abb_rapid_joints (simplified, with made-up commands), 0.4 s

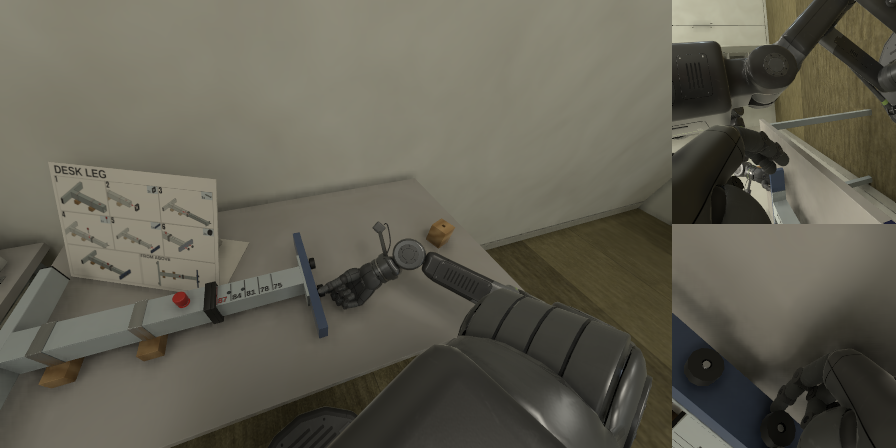R joints -24 50 9 121 94 -58 109, 329 -220 58, 32 95 2, 13 -3 -99, 11, tips 7 29 125, 22 66 126, 7 44 70, -10 42 62, -22 41 57. L joints -49 60 60 111 -46 104 31, 215 391 174, 49 -57 -66, 77 64 1, 81, tips 15 2 124, 23 -94 125, 6 -95 125, -10 -41 66, -22 -40 59. Torso joints 285. Base. Head -37 42. Camera 78 -50 579, 56 -45 -70, -61 -79 3
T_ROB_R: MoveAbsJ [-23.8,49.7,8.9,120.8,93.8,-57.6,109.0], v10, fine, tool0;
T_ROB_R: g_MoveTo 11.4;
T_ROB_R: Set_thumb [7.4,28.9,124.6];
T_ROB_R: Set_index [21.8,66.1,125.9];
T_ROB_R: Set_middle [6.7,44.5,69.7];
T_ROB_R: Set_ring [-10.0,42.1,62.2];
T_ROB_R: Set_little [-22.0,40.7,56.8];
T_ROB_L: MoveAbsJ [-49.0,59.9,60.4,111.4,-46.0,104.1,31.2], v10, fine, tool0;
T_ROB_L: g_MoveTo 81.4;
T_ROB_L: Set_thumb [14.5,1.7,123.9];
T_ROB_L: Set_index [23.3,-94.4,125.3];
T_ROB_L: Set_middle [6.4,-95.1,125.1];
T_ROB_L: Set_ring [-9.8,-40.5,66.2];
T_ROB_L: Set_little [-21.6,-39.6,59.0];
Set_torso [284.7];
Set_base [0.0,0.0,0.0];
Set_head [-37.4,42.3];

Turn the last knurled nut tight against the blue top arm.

T_ROB_R: MoveAbsJ [-23.8,49.7,9.0,120.8,94.0,-57.7,109.0], v10, fine, tool0;
T_ROB_R: g_MoveTo 13.3;
T_ROB_R: Set_thumb [15.1,25.5,125.0];
T_ROB_R: Set_index [14.5,68.8,125.7];
T_ROB_R: Set_middle [6.7,44.5,69.8];
T_ROB_R: Set_little [-21.8,40.7,56.9];
T_ROB_L: g_MoveTo 81.6;
T_ROB_L: Set_thumb [14.6,2.5,124.1];
T_ROB_L: Set_index [23.3,-95.3,125.3];
T_ROB_L: Set_middle [6.4,-95.7,125.3];
T_ROB_L: Set_ring [-9.9,-40.6,66.4];
T_ROB_L: Set_little [-21.3,-39.5,58.4];
